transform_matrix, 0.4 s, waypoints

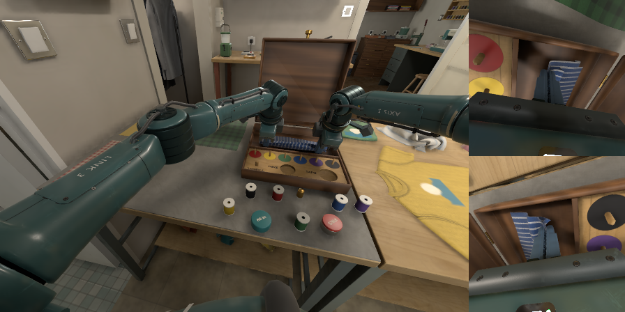R 665 -166 31, 33 1 -94, -94 0 -33, 2. L 671 16 30, 33 1 -94, 94 -2 33, 2. Base. Head 12 38. Camera 114 18 390, 77 16 -61, 21 -98 0
right matrix: -0.002 -0.943 0.331 0.665 -1.000 0.004 0.007 -0.166 -0.008 -0.331 -0.943 0.031; gripper: 0.002
left matrix: 0.013 0.943 0.333 0.671 1.000 -0.017 0.008 0.016 0.013 0.333 -0.943 0.030; gripper: 0.002
base: 0.000 0.000 0.000
head: 0.208 0.662

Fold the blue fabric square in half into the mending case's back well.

right matrix: -0.008 -0.936 0.352 0.657 -1.000 0.012 0.009 -0.166 -0.012 -0.352 -0.936 0.032; gripper: 0.001
left matrix: 0.014 0.934 0.356 0.660 1.000 -0.019 0.011 0.017 0.018 0.356 -0.934 0.031; gripper: 0.001
